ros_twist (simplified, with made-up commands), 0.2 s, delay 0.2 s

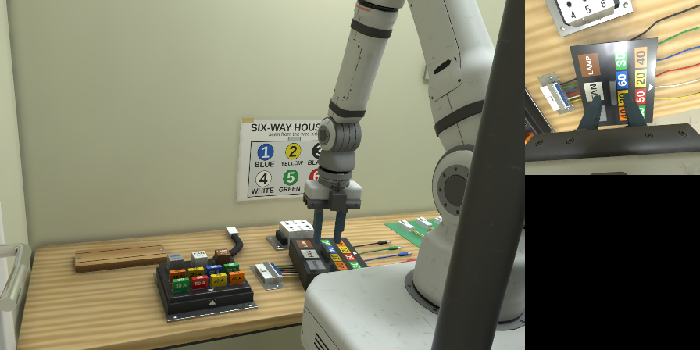R 411 22 85, -1 0 -100, -20 -98 0, 34. Base. Camera -356 488 488, 89 -36 -30, -35 -93 7

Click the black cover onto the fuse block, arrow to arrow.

twist: {linear: {x: 0.002, y: -0.004, z: -0.047}, angular: {x: 0.00, y: 0.00, z: 0.00}}
gripper: {position: 0.034}
cmd_vel: {linear: {x: 0.000, y: 0.000}, angular: {z: 0.00}}
